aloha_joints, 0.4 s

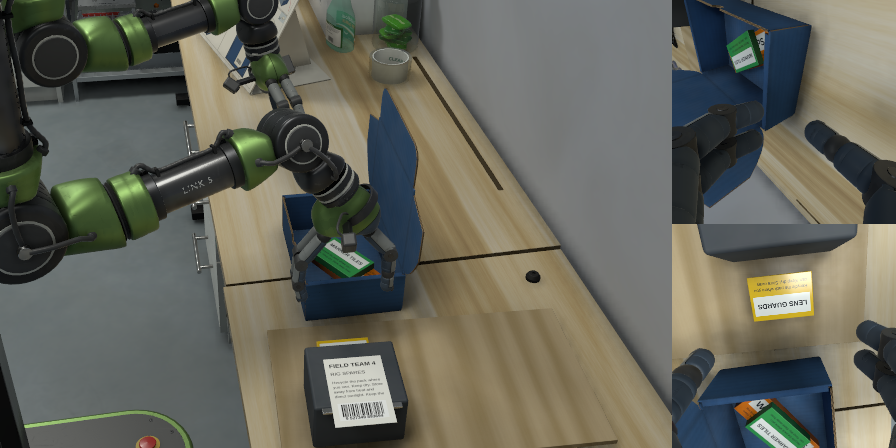R joints -18 -9 107 -21 -63 -156, 460 -154 122, -1 -10 -100, -100 8 0, 103, tips 0 -61 145, 12 59 146, -12 59 147. L joints 21 -6 103 8 -88 -100, 459 235 134, 26 -68 -69, 0 71 -70, 30, tips 0 24 145, 12 -23 147, -12 -23 146. Torso joints 716. Base. Camera 224 -1065 922, 19 78 -60, 98 -21 3
[0.360, -0.107, 1.799, 0.134, -1.529, -1.743, 0.24, 0.000, 0.024, 0.145, 0.012, -0.023, 0.147, -0.012, -0.023, 0.146, -0.311, -0.152, 1.872, -0.363, -1.106, -2.728, 0.82, 0.000, -0.061, 0.145, 0.012, 0.059, 0.146, -0.012, 0.059, 0.147, 0.716, 0.000, 0.000, 0.000]

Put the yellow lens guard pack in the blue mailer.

[0.370, -0.102, 1.791, 0.139, -1.528, -1.753, 0.24, 0.000, 0.024, 0.145, 0.012, -0.023, 0.147, -0.012, -0.024, 0.146, -0.322, -0.147, 1.868, -0.372, -1.112, -2.719, 0.82, 0.000, -0.061, 0.145, 0.012, 0.059, 0.146, -0.012, 0.060, 0.146, 0.716, 0.000, -0.036, 0.001]
